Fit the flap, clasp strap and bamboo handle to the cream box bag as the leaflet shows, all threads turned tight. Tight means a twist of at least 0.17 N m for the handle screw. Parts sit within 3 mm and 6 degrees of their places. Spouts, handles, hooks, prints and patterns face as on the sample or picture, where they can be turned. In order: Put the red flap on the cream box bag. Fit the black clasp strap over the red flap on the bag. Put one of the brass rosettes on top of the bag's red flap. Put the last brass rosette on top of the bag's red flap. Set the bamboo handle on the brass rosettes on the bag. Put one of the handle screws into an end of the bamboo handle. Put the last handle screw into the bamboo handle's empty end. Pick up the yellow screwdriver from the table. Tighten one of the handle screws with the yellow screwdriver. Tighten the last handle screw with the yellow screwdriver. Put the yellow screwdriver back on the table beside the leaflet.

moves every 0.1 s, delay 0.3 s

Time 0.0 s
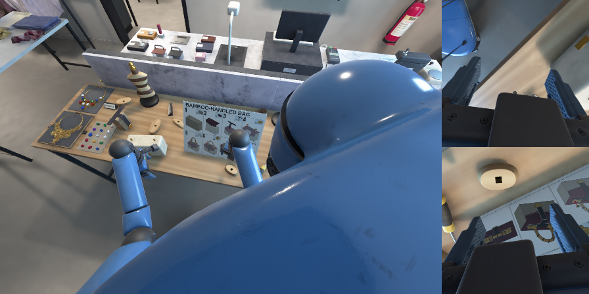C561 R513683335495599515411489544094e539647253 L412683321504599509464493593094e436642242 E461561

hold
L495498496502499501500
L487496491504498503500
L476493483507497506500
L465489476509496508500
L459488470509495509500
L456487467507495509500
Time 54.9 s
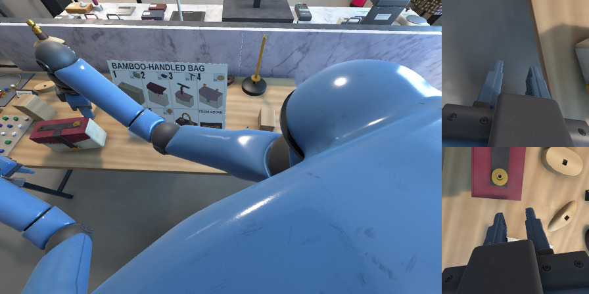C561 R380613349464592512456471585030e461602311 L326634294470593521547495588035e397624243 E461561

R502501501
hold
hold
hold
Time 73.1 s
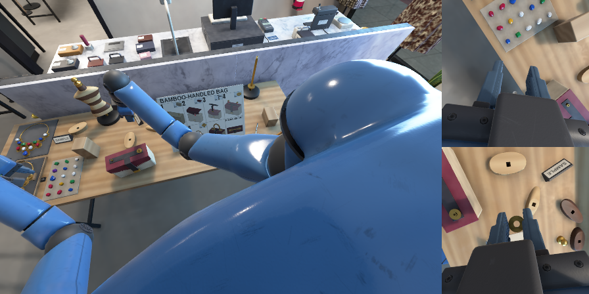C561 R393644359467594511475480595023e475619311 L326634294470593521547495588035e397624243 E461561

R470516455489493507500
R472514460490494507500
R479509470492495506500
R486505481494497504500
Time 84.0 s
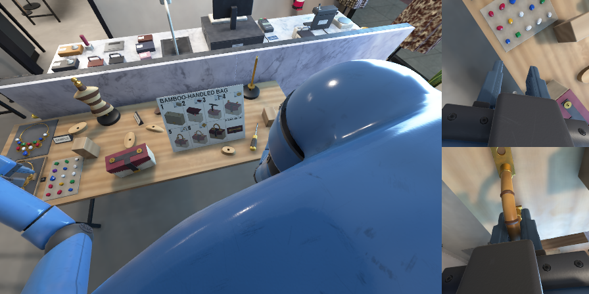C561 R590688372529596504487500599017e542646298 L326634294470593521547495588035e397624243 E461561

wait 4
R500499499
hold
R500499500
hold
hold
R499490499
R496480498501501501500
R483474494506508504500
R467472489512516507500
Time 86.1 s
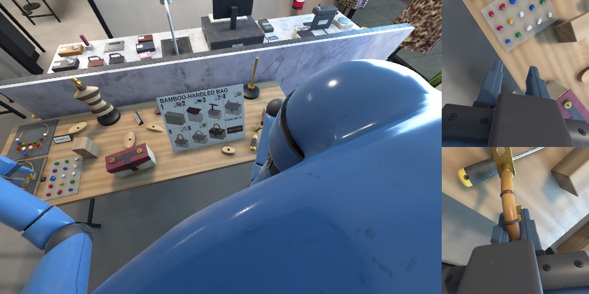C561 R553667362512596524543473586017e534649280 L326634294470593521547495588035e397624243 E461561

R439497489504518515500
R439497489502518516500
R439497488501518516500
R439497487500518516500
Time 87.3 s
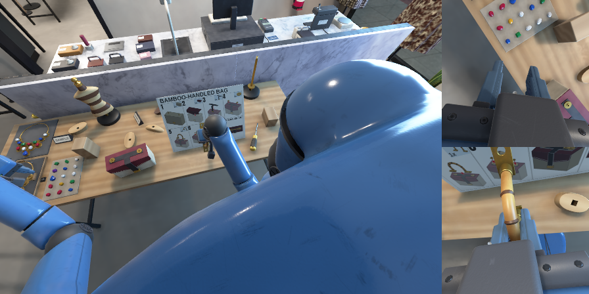C561 R475659344476592531596519519017e532649275 L326634294470593521547495588035e397624243 E461561

R443489478488519511500
R443489478487520509500
R442490479485520507500
R442491480484521506500
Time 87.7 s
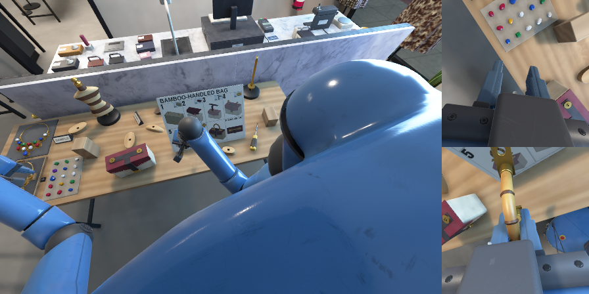C561 R450655335468592524592536487017e521648283 L326634294470593521547495588035e397624243 E461561

R443491481484522504500
R443492481483522503500
R442492483482523501500
R442491485481524499500
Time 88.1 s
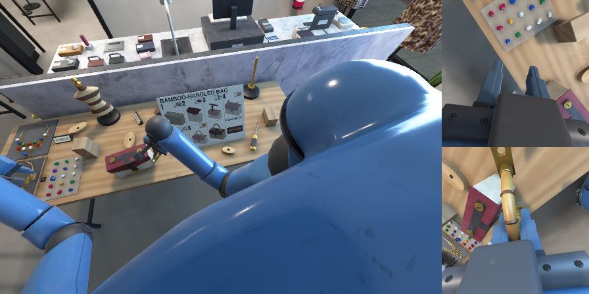C561 R425651326466593513579535451017e503643289 L326634294470593521547495588035e397624243 E461561

R446491486481524497500
R452492488482523496500
R463493491486518497500
R475494495490512498500
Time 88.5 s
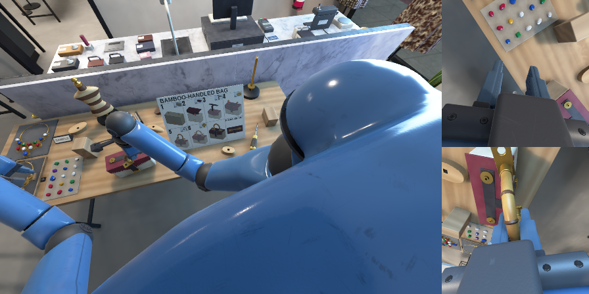C561 R401648319470595498556516419017e483632294 L326634294470593521547495588035e397624243 E461561

R488497497495506499500
hold
hold
hold
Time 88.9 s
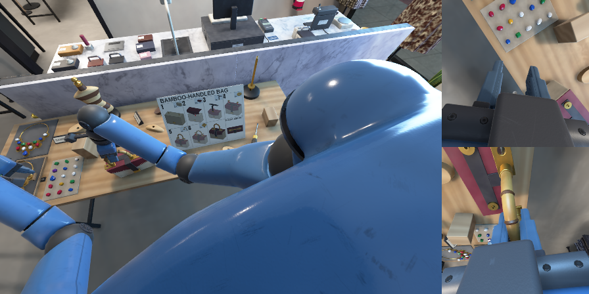C561 R390646316473596489540500408017e473623297 L326634294470593521547495588035e397624243 E461561

R496504509
R492510518
R490513524499499500500
R490515526499499500500
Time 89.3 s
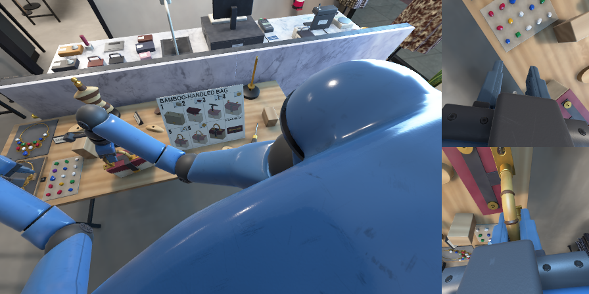C561 R389647318473596489540501408017e473623298 L326634294470593521547495588035e397624243 E461561

R492513521
R496511513
R498506506
hold
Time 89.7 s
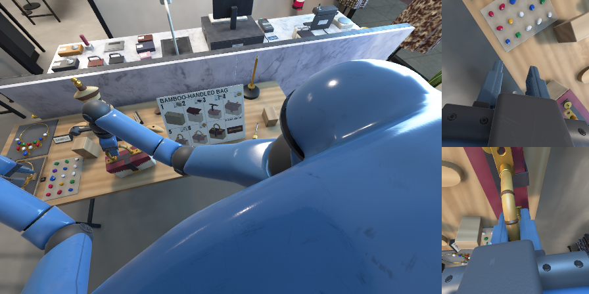C561 R385653328474596487541499409017e470618303 L326634294470593521547495588035e397624243 E461561

hold
hold
R501502499
R501504499
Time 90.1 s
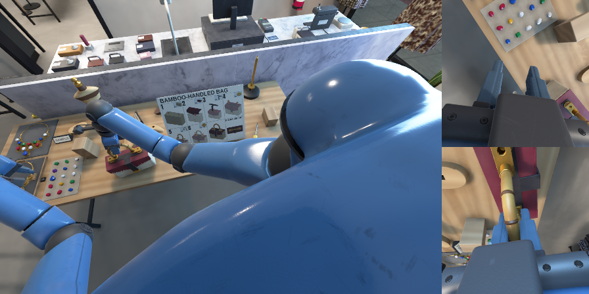C561 R384655330473596487541499409017e470617304 L326634294470593521547495588035e397624243 E461561

R501504499
R501504500
hold
hold
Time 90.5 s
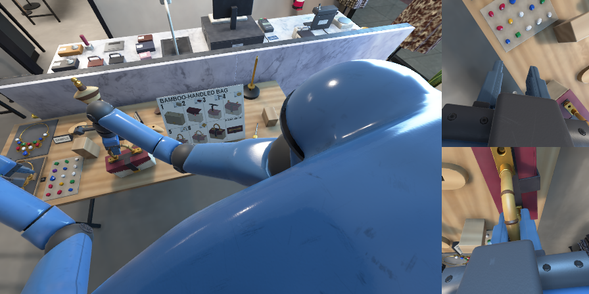C561 R384656329473596487541499409017e470618303 L326634294470593521547495588035e397624243 E461561

R500500500
hold
R500500500500500500525
hold
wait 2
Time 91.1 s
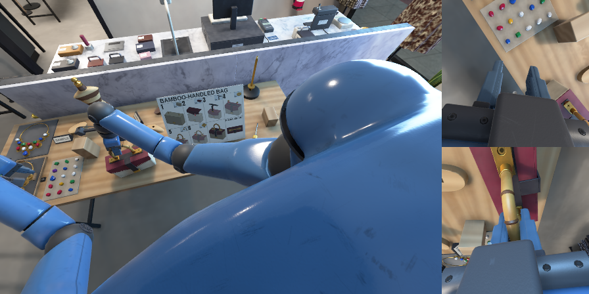C561 R384657329473596487541499409017e470618304 L326634294470593521547495588035e397624243 E461561

hold
hold
R501498499
R503492500
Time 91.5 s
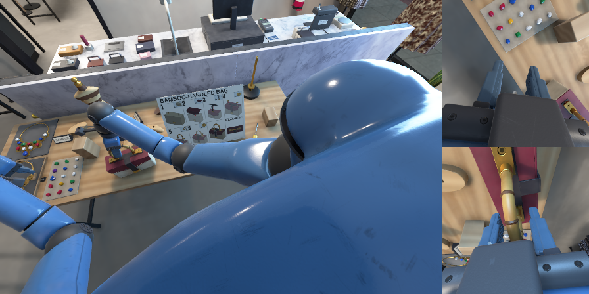C561 R384657329473596487541499409042e470618303 L326634294470593521547495588035e397624243 E461561

R505485502
R506477503
R507474503
R506478503
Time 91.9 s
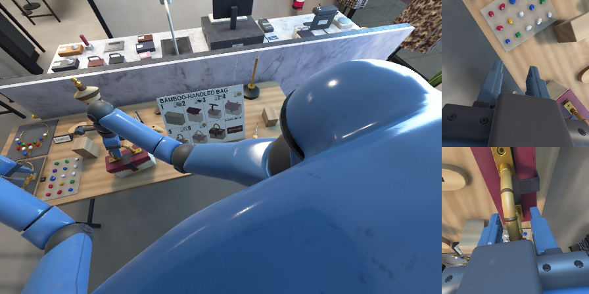C561 R385653330473596487541499409042e471618304 L326634294470593521547495588035e397624243 E461561

R505484502
R502491501
hold
hold
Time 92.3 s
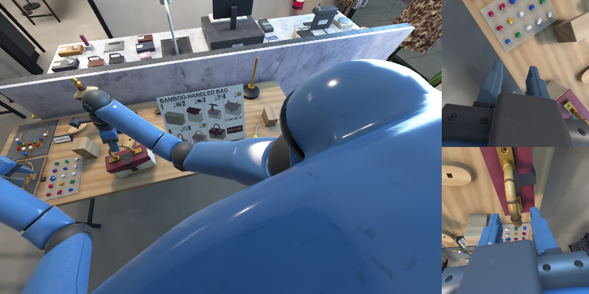C561 R388645331473596487541499409042e470617305 L326634294470593521547495588035e397624243 E461561

hold
R510495503503500501500 L497501490500498500500
R521491506508500504500 L493502478500496500495
R535490509512501506500 L489504465499495500500
R546492511514501506500 L485504455499493500491
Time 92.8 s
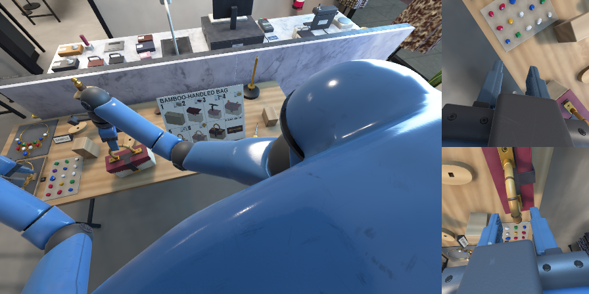C561 R388644331473596488541500409042e471618305 L326634293470593521547495588035e397625242 E461561

R553500511514500505500 L483505448499491500500
R555509509513500503497 L482504446499491500488
R556516507511500501497 L481504445499491500500
R556520506509500500500 L482503445499491500496
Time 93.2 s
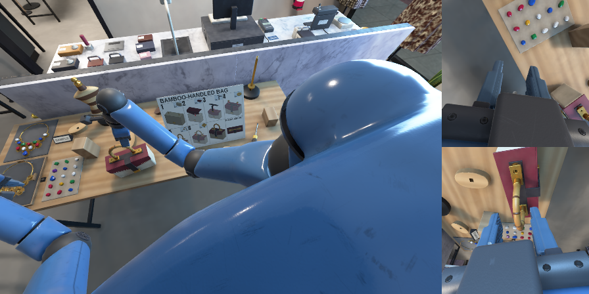C561 R404640336465593506539520410042e486632300 L320636277469593517538496592028e396627234 E461561

R556521504507500498500 L483501444499491501500
R557520502506500497500 L485500443499491501496
R558518502505499496500 L486498443499491501500
R559516502504499495500 L487497443499490501500
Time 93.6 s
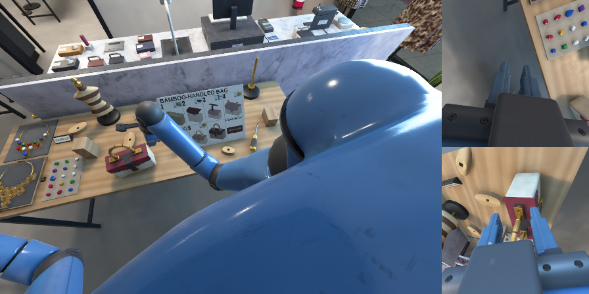C561 R429647338463591520539535415040e506644291 L312638253467593512525497597019e393629224 E461561

R559513501503500494500 L488495443498490501500
R560510501502500493500 L489495443498491500500
R560509502501500492500 L489494443499491500500
R560508503501499492500 L490493443499491500500
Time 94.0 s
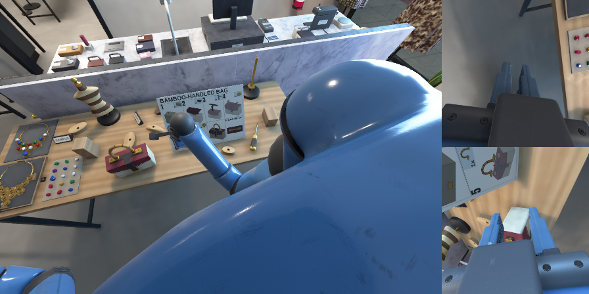C561 R454654339467591526541539418039e524649281 L305637227464593506511498599015e390628214 E461561

R560508504501499492500 L491492444499491499500
R561510505500500492500 L491492443499491499500
R560511508500500492500 L491492443499491499500
R560511510501499491500 L492491443499491498500
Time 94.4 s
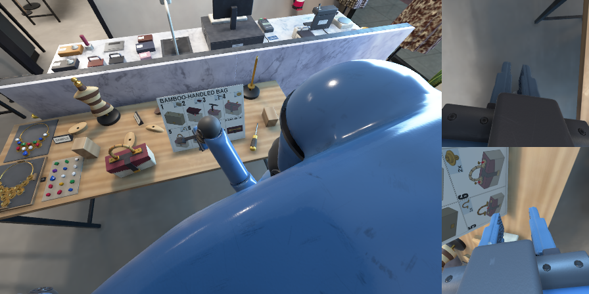C561 R484658340478593528547535419039e535649271 L300634199464593499496500600015e386625203 E461561

R560510512501499491500 L492490444500491498500
R559508515501500491500 L493490444500490498500
R555505516501500491500 L496489444500490497500
R550502516501499492500 L499487444501491496500
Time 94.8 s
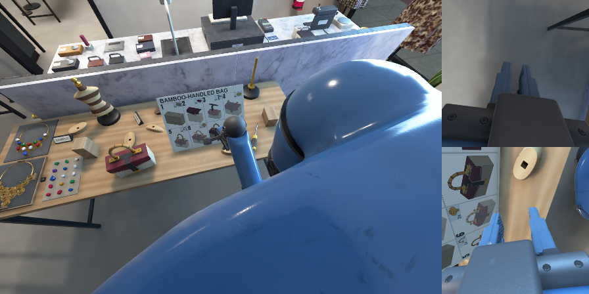C561 R510662344489595529551530420039e536649262 L296630174468594494483500598015e381618192 E461561

R539500513501499493500 L503485445502491495500
R526500509501500495500 L507483446502490495500
R513500505 L510483451502490495500
L512484457502491495500
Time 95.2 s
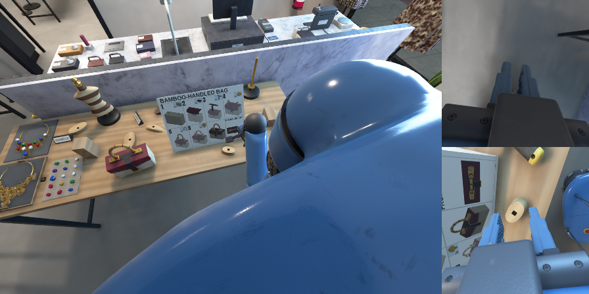C561 R530664350497595530555526421039e533649264 L295626152474596492470500595015e376606179 E461561

L510487468502494496500
L507491479501496497500
L504495491
hold
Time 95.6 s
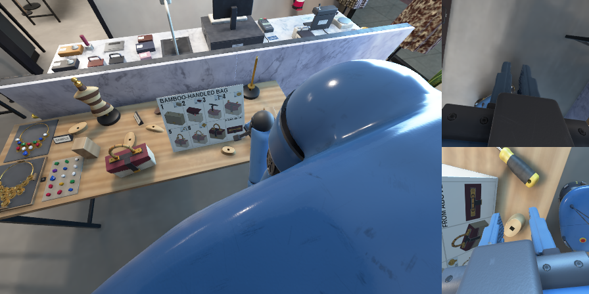C561 R534663351500595530556525421039e532649265 L300619132482598492457500590015e374595168 E461561

L500499501500500500500
R500500501
E498499
E482490
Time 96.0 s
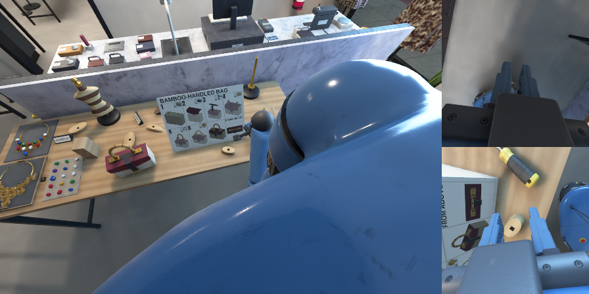C561 R534664351501595530556525421039e532649265 L301617128484598492455500589015e374593167 E461561

L500500500 E454474
E420456
E391440
E376432
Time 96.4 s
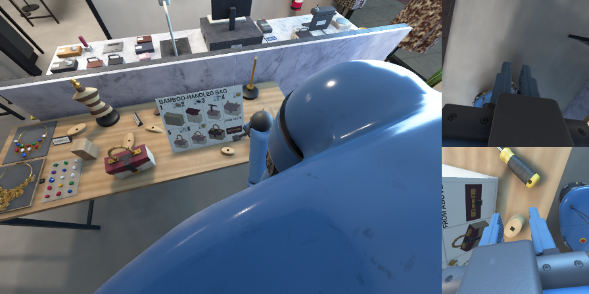C558 R526664353498595530561525425039e530650267 L309618114485598491449500586015e379593158 E457559

E377432
E395442
E426459
hold
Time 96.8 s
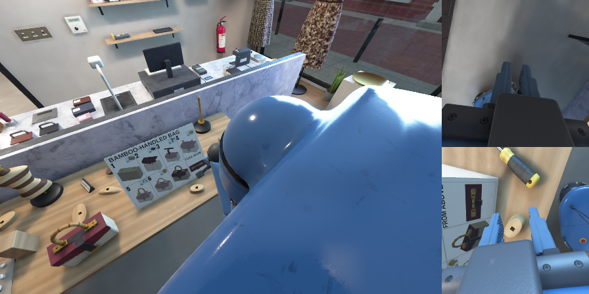C545 R473670350486595527587525457039e512655273 L373623042490598486418500557015e419599111 E433545

hold
hold
hold
hold
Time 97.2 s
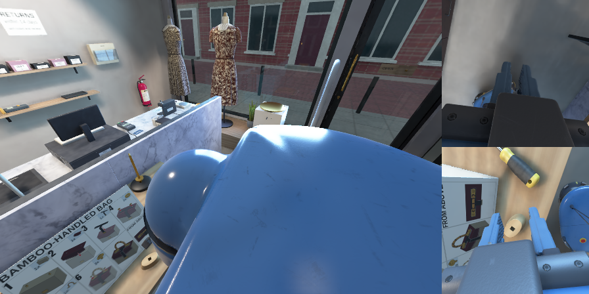C535 R436674334478595521596525486039e497659273 L436627011495599484404500529015e459603090 E415535

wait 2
E506502
E522506
E548512
E577518
E605525
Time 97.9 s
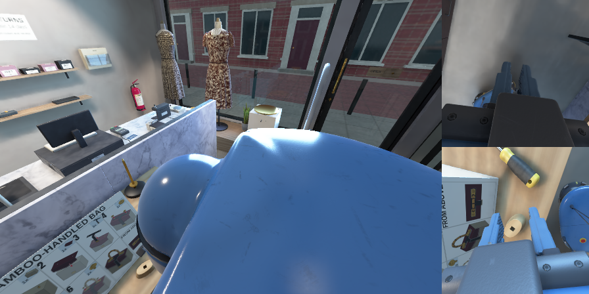C535 R436674334478595521596525485039e497659273 L436627011495598484404500529015e458603090 E415535

E629531
E648536
E661539
E666540
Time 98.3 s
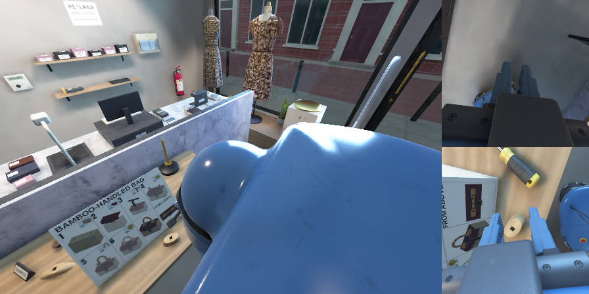C540 R476672349487595527585525454039e513657271 L368625045490598486420500560015e416601112 E434540

E664539
E655537
E640534
E619529
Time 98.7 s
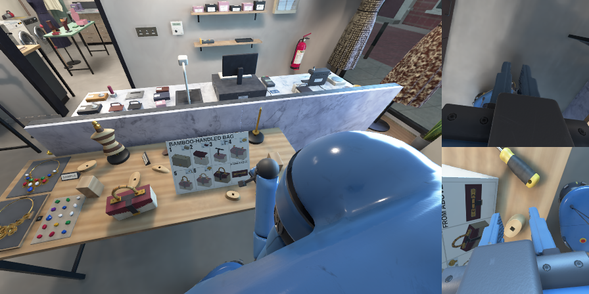C549 R561668337508595529536525410039e539653253 L283621173483598496477500597015e363597194 E474550

E592522
E562515
hold
hold
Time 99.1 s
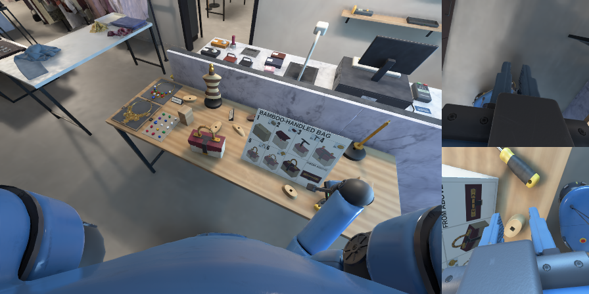C558 R614664279524595519475525407039e547650226 L293618316484598507540500592015e370594284 E511558

hold
hold
hold
hold
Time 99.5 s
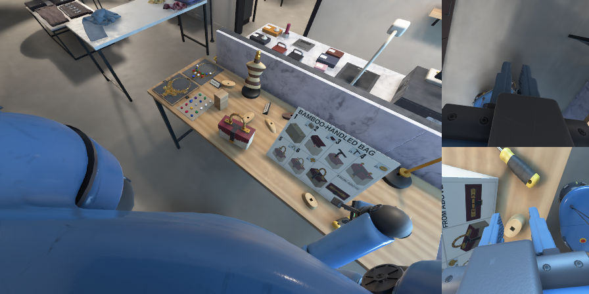C560 R619664266526595516464525410039e546649221 L304617339485598509550500587015e377593299 E518560

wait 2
B500497499
B499492497
B499487495
B499484493
B498480491
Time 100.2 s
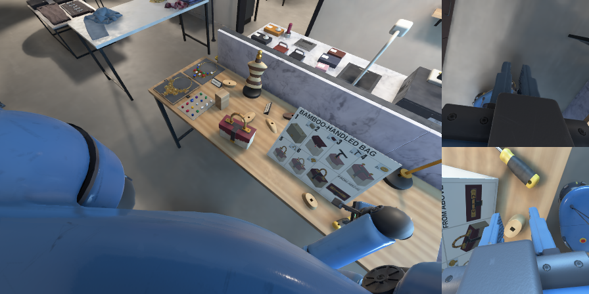C560 R620664266526595516464525410039e547649220 L305618339485599509550500586015e378593299 E518560

B498476489
B497472488
B497469486
B497465484
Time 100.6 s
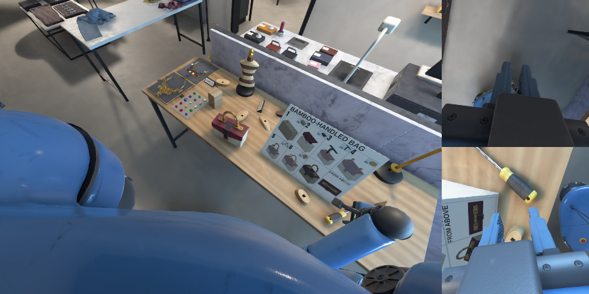C560 R619664266526595516464525410039e546649221 L305617340485599509550500586015e377593299 E518560

B497461483
B496458482
B495455480
B495452479
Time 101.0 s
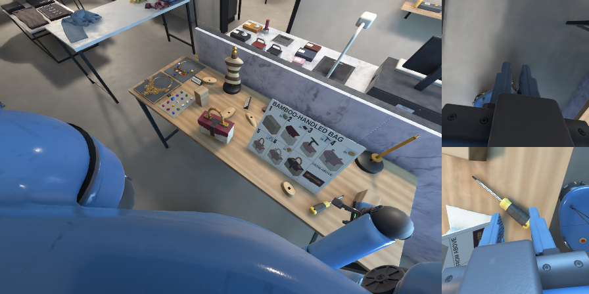C560 R619664266526595516464525410039e547649221 L305618339485599509550500586015e378593299 E518560

B495449478
B495447477
B494445475
B494442474
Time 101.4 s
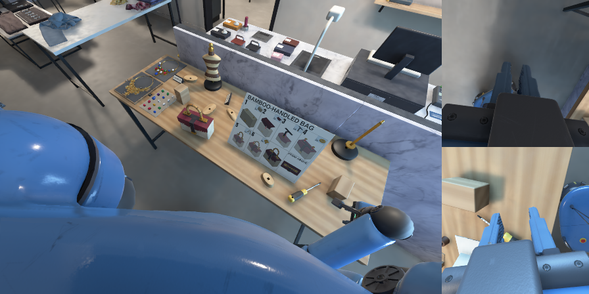C560 R619664266526595516464525410039e546649221 L305617340485599509550500586015e377593299 E518560

B494440473
B493439473
B493437473
B493436472
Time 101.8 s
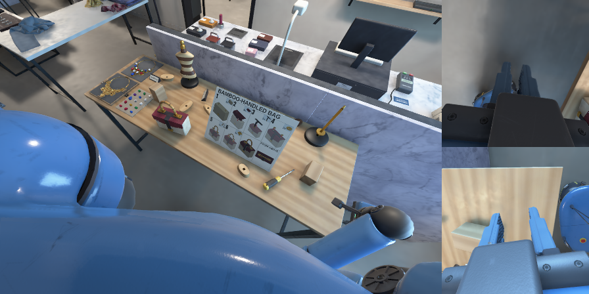C560 R619664266526595516464525410039e543649222 L305617339485599509550500586015e373593299 E518560

B493435471
B493435471
B493435472
B493435471
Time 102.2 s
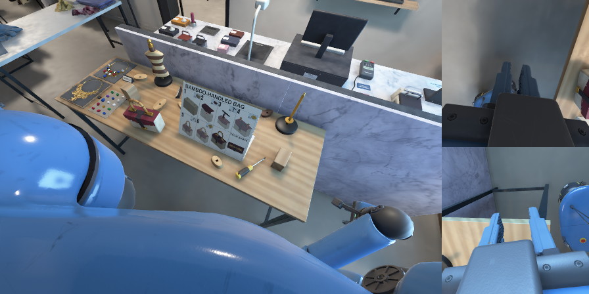C560 R619664266526595516464525410039e546649221 L305617340485599509550500586015e377593299 E518560

B493435471
B494435471
B494436472
B493437472
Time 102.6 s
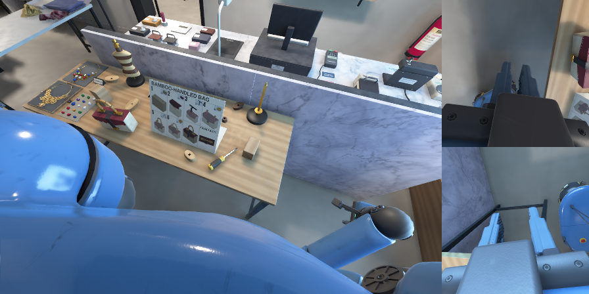C560 R619664266526595516464525410039e546649221 L305617339485599509550500586015e377593299 E518560

B493438473
B494440473
B494441474
B494443475
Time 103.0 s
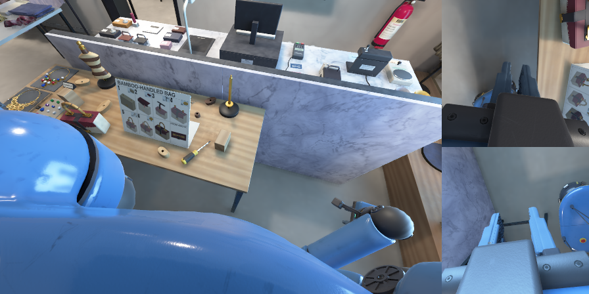C560 R619664266526595516464525410039e542649222 L304617340485598509550500586015e373593299 E518560

B494446476
B495449477
B495451479
B496453480
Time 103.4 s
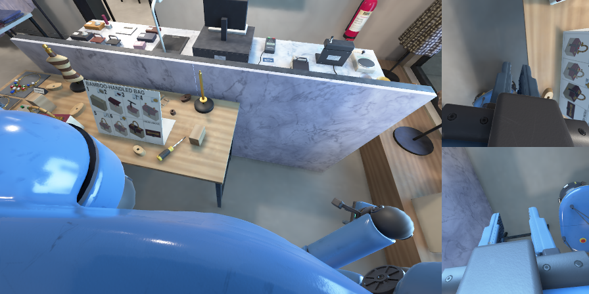C560 R619664266526595516464525410039e545649221 L304617340485598509550500586015e376593299 E518560

B496456481
B496460482
B496464484
B497467485
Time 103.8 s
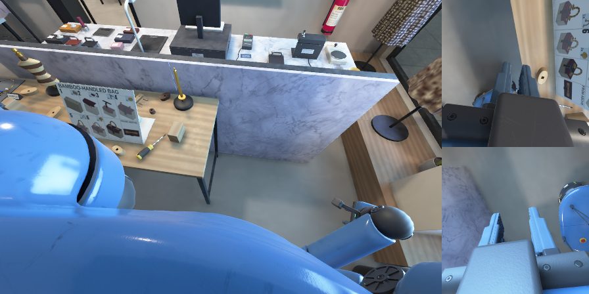C560 R619664266526595516464525410039e546649221 L305617340485598509550500586015e377593300 E518560

B498470487
B498474489
B498479490
B498483492
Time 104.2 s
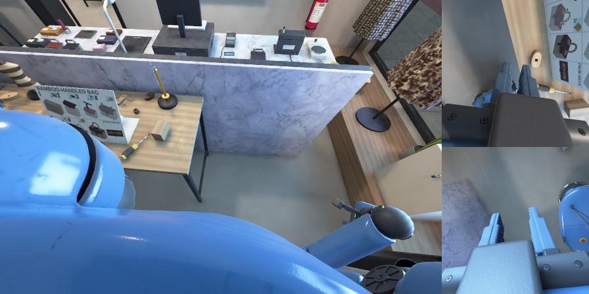C560 R619664266526595516464525410039e546649221 L304617340485598509550500586015e377593300 E518560

B499486494
B499490496
B499495498
B500498499
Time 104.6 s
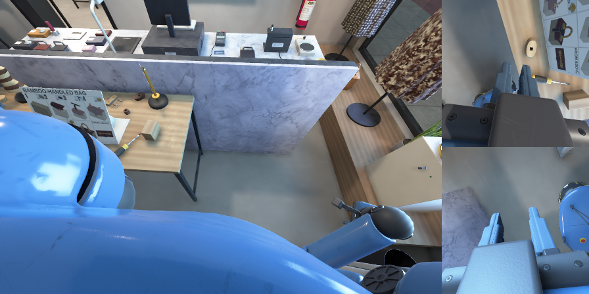C560 R619664266526595516464525410039e545649221 L304617340485598509550500586015e376593300 E518560

B504500500
B508500501
B512500501
R501501502499500500500 B516500501
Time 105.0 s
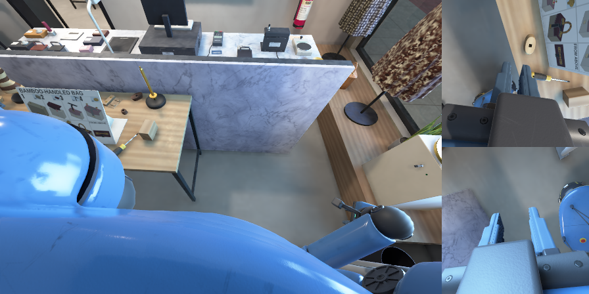C560 R619664266526595516464525410039e546649221 L305617340485598509550500586015e377593300 E518560

B520500501
B524499502
B527499502
R500500500 B530500503
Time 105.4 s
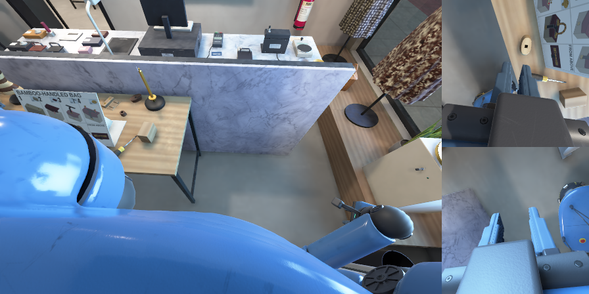C560 R619664266526595516464525410039e546649221 L305617340485598509550500586015e377593300 E518560

B533500503
B536500503
B538500503
B540500503
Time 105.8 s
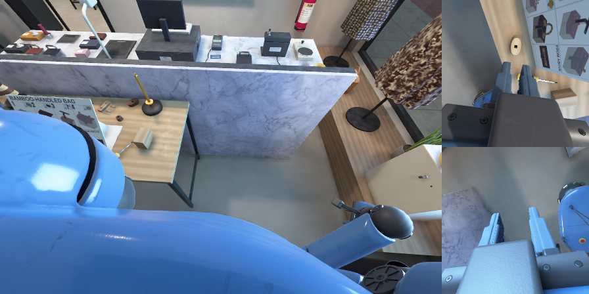C560 R619664266526595516464525410039e546649221 L305617340485598509550500586015e377593300 E518560

B541500503
B542500503
B542499503
B543499503
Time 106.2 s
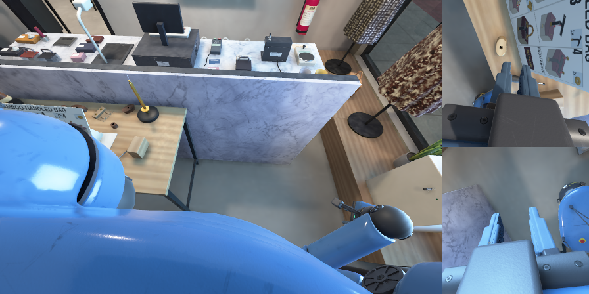C560 R619664266526595516464524410039e546649221 L305617340485598509550500586015e377593300 E518560

B542500504
B541500504
B540500503
B539500503
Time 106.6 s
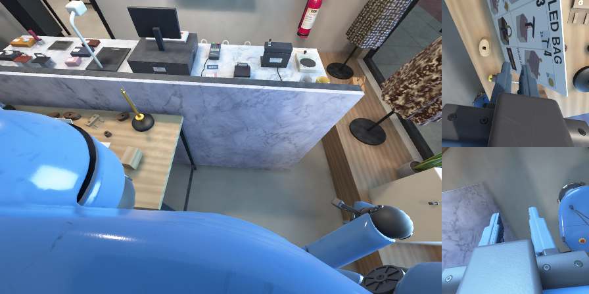C560 R619664266526595516464524410039e546649221 L305617340485598509550500586015e377593300 E518560

B536500503
B534500503
B531500502
B528500502
